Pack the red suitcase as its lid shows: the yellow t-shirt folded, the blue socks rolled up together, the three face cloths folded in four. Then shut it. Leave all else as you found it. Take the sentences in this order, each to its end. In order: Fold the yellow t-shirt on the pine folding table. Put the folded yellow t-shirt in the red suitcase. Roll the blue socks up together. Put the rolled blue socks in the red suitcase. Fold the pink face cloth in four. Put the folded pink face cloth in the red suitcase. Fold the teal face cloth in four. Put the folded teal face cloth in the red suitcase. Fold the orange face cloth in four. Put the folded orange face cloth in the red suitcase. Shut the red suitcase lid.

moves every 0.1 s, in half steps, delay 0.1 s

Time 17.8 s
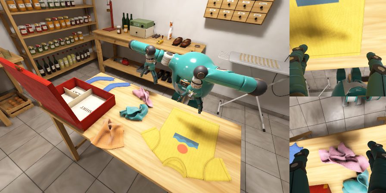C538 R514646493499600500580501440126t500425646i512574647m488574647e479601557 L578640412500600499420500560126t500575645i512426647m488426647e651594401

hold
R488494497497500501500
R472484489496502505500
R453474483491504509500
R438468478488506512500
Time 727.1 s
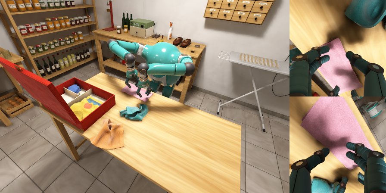C538 R486658481509600501593492536036t500473645i512526646m488526646e437597541 L507659458505599510412509453036t500527646i512474646m488474646e578603459

R538498504497524505500 L505498503497520505500
R538498504496524505500e523478489 L505498503497518505500
R537498502496524505500 L504498502500518504500
R534498503496524505500 L503498504500520504500
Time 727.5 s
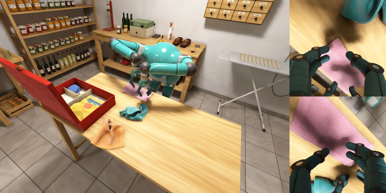C538 R493657482505600498598495521036t500473645i512526646m488526646e440594539 L508659458503600508407505464036t500527646i512474646m488474646e580603459

R534500503496522505500 L503498504499520506500
R532500502495524506500 L505500504499520506500
R531500499496524505500 L505500503499520506500
R529500498497520505500 L504500502499522506500
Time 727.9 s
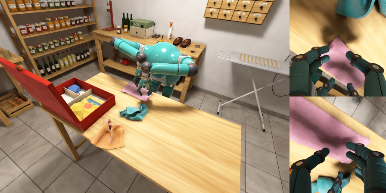C538 R500657482500600494600500504036t500473645i512526646m488526646e445591537 L509658459500600508402501479036t500527646i512474646m488474646e583603458

R529502498500518504500 L503500504500524504500
R528504497500520504500 L505502504503524504500
R527504499500520504500 L505502503503524504500
R527504499500518504500 L505502503503524504500
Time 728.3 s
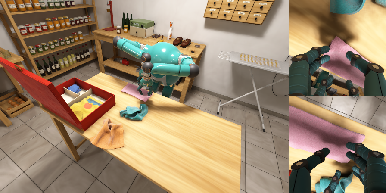C538 R507658482495600493599504487036t500473645i512526646m488526646e452588532 L509659459498600509400498499036t500527646i512474646m488474646e585605458

R528504497500518504500 L505502504502524505500
R526506497498518504500e533490487 L504504506502524505500
R526508497498518504500e535490487 L505506504503524504500
R526508497500518504500 L506506505503524504500
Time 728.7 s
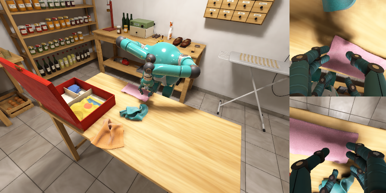C538 R512659481491599494596507474036t500473645i512526646m488526646e459587529 L510659460496599511402494517036t500527646i512474646m488474646e587606457

R526510497500520504500 L506506505502524505500e507500499
R526510497500520504500 L505504504502524505500
R526510497500518504500 L505506504503524504500
R526512497500518504500 L506508507503524504500
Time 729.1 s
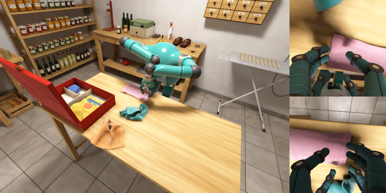C538 R517661481488599495592510462036t500473645i512526646m488526646e465586527 L511660461495599513406491532036t500527646i512474646m488474646e589607457

R524510496498518504500 L506508507500522504500
R519510498498514504500 L505506504500518504500
R514506498499510502500 L503504504501514503500
R507504499
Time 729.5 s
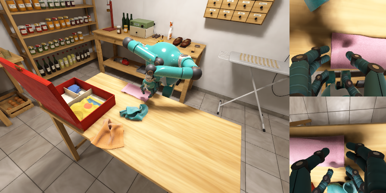C538 R522663480484599496586512451036t500473645i512526646m488526646e471587524 L512662463495599515412488546036t500527646i512474646m488474646e590608456

R503502499500502500500
R498500499
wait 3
R502500501 L502500501 B500499500
R505500498 L505500498 B501498500
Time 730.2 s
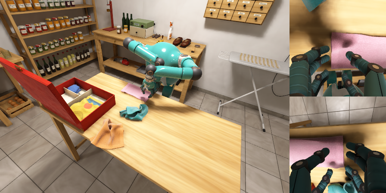C538 R522663480484599497586512450036t500473645i512526646m488526646e472587524 L513662463495599515413488548036t500527646i512474646m488474646e590609456

R510500498 L508500497 B501495500
R513500495 L511500494 B501493500
R515500496 L516500494 B502491500
R520500494 L520500494 B502489500
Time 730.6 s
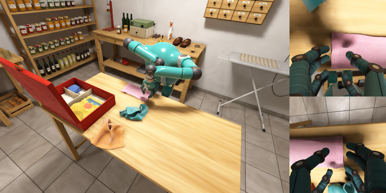C538 R522663480484599497586512450036t500473645i512526646m488526646e472588524 L513662463495599515413488548036t500527646i512474646m488474646e590609457

R524500491 L523500493 B503488501
R526500492 L526500492 B503487501
R528500493 L528500493 B503486500
R528500491 L528500491 B503485500
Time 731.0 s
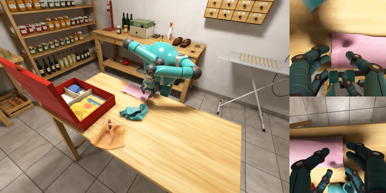C538 R522663480484599497586512450036t500473645i512526646m488526646e472589523 L513662463495599515413488547036t500527646i512474646m488474646e590609458

R528500491e533500495 L528500491 B503484500
R528500491 L528500491 B503484501
R526500492 L526500492500502500500 B503485501
R526500492 L524500491 B503487500
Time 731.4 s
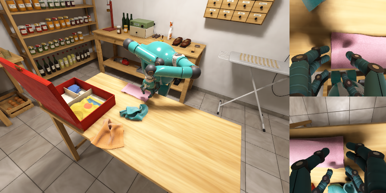C538 R522663480484599497586512450036t500473645i512526646m488526646e472590524 L513662463495599515413488547036t500527646i512474646m488474646e590609462

R524500491 L524500491 B503488500
R521500492 L520500494 B502489500
R518500495 L518500495 B502491500
R512500497 L512500497 B502493500
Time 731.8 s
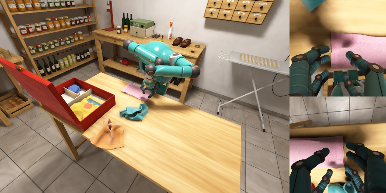C538 R522663480484599497586512450036t500473645i512526646m488526646e472591525 L512662463495599515413488548036t500527646i512474646m488474646e589609464

R510500498 L508500497 B501495500
L505500498
hold
hold
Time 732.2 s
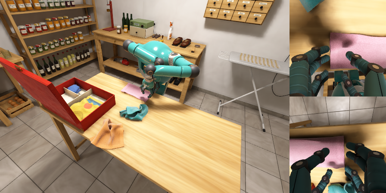C538 R522663480484599497586512450036t500473645i512526646m488526646e472592525 L512662463495599515413488548036t500527646i512474646m488474646e589609465

hold
hold
hold
hold
R500506500 L501504498
